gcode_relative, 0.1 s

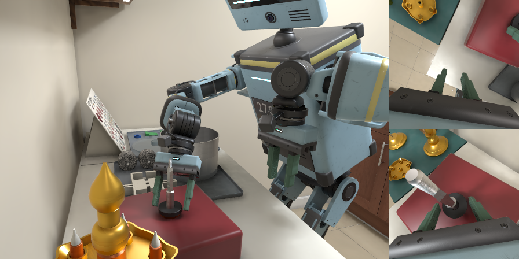R 548 184 895, 35 49 -80, 80 -60 -1, 68. L 351 332 1002, 1 -1 -100, 18 -98 1, 34. Base. Camera 731 752 1261, -38 -88 -28, -92 39 2

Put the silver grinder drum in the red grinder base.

T1 G91 G1 X-0.8 Y-0.9 Z1.1
